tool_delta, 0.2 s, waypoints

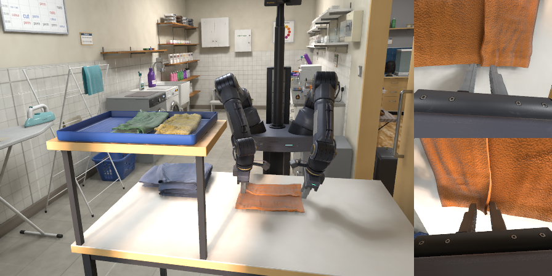R 137 582 1294, 1 93 36, -19 36 -91, 22. L 377 582 1233, -15 91 39, 20 -36 91, 22. Base. Camera 1415, -1 27 96, 100 3 0

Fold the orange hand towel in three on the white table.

R499511483490502501503 L507493487508494502500
